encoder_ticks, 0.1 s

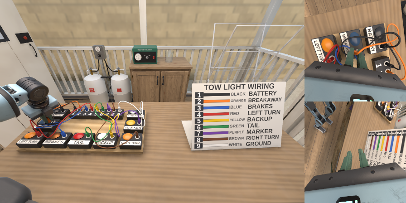R joints 76 75 -25 109 -63 94 74, 421 -347 1112, 10 58 -81, 57 63 52, 21. L joints 90 83 -70 89 65 -85 88, 446 653 943, 8 37 -93, 99 -16 2, 11. Torso joints 435. Base. Head 17 35. Camera 182 26 1363, 78 24 -58, 30 -96 0
2907,2899,1761,3287,1335,3122,2891,21,3078,2992,1252,3064,2792,1078,3053,11,435,0,0,2048,2243,2452

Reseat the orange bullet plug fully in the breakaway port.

2908,2899,1761,3287,1335,3122,2892,21,3069,3012,1251,3088,2799,1082,3061,0,435,0,0,2048,2244,2452
